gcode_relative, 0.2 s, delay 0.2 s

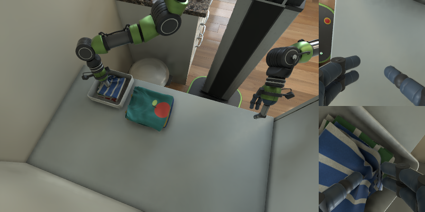R 416 -601 62, -19 -24 -95, -60 -74 31, 25, tips 0 -22 145, 12 21 146, -12 21 146. L 313 132 133, 27 7 -96, 93 23 28, 33, tips 0 26 145, 12 -24 146, -12 -25 147. Base. Camera 701 -104 831, -32 -20 -93, -43 90 -5

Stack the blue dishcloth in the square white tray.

T1 G91 G1 X-1.9 Y-2.1 Z1.4 A-1.0 B0.4 C0.0 S38.3
T1 M100 (thumb) 0.0 -2.7 -0.2
T1 M100 (index) 0.0 2.5 -0.1
T1 M100 (middle) 0.0 1.4 0.1
T2 G91 G1 X0.0 Y0.0 Z0.0 A0.0 B0.0 C0.0 S32.9
